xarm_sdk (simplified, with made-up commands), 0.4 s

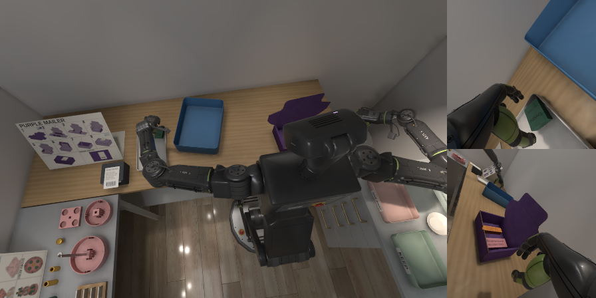R 300 -410 188, 17 21 -96, 61 75 27, 30, tips 15 25 125, 23 69 125, 6 69 125, -10 40 66, -21 39 59. L 517 605 76, 4 25 -97, -97 23 1, 74, tips 15 -2 124, 24 -91 125, 6 -91 125, -10 -40 66, -21 -39 59. Base. Camera -154 277 1130, 41 -3 -91, -15 -99 -3
right.set_servo_cartesian([299.7, -410.2, 187.9, 164.4, 0.3, 140.8])
right.set_gripper_position(263)
right.move_thumb(15.0, 24.5, 124.6)
right.move_index(23.2, 69.0, 125.3)
right.move_middle(5.9, 69.3, 125.2)
right.move_ring(-9.9, 40.0, 66.1)
right.move_little(-21.0, 39.3, 59.3)
left.set_servo_cartesian([516.8, 604.9, 76.2, 179.2, 14.5, -103.2])
left.set_gripper_position(656)
left.move_thumb(15.0, -2.3, 124.4)
left.move_index(23.7, -91.3, 125.4)
left.move_middle(5.9, -91.4, 125.4)
left.move_ring(-10.1, -40.1, 65.9)
left.move_little(-21.2, -39.1, 59.5)
base.move(0.0, 0.0, 0.0)

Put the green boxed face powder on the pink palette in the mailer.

right.set_servo_cartesian([300.5, -409.8, 189.2, 164.2, 0.4, 140.8])
right.set_gripper_position(260)
right.move_thumb(15.0, 24.6, 124.6)
right.move_index(23.2, 69.2, 125.3)
right.move_middle(5.8, 69.4, 125.2)
right.move_ring(-9.9, 40.0, 65.8)
right.move_little(-21.5, 39.2, 58.8)
left.set_servo_cartesian([518.7, 604.9, 37.8, 179.6, 14.1, -103.1])
left.set_gripper_position(658)
left.move_thumb(15.0, -2.5, 124.5)
left.move_index(23.6, -91.5, 125.4)
left.move_ring(-10.1, -40.1, 66.0)
left.move_little(-21.1, -39.4, 59.0)
